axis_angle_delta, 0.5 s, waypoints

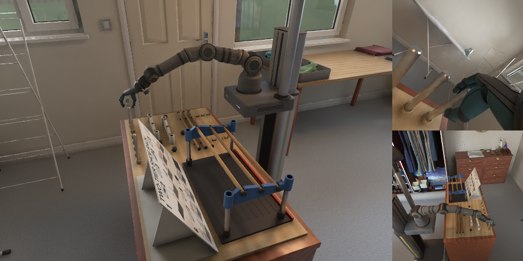R 750 -71 123, 20 -5 -98, 95 -24 21, 35, tips 12 15 105, 20 63 106, 6 63 106. Base. Camera 749 1230 704, -24 -82 -51, -96 29 -2

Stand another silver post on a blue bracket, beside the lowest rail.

position: 0.0 0.0 0.0; gripper: 1.0; thumb: 0.2 1.7 -0.2; index: -0.1 -1.0 -0.2; middle: -0.2 -1.0 -0.4
